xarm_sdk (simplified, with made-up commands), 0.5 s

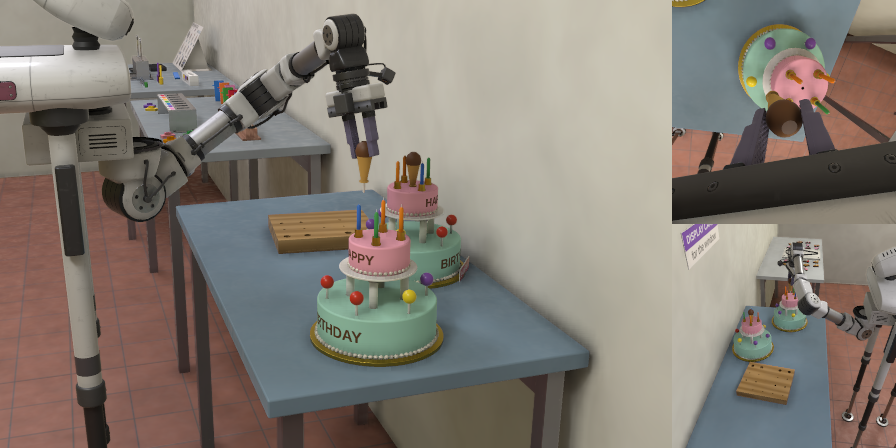R 658 -270 352, 12 -21 -97, 51 -83 24, 34. Base. Camera 147 -1759 709, 28 91 -30, 96 -29 0
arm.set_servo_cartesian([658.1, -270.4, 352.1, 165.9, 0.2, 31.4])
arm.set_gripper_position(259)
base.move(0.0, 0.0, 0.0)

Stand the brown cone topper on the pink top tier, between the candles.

arm.set_servo_cartesian([663.0, -346.7, 323.2, 165.5, 0.0, 31.1])
arm.set_gripper_position(183)
base.move(-0.1, 0.0, 0.0)
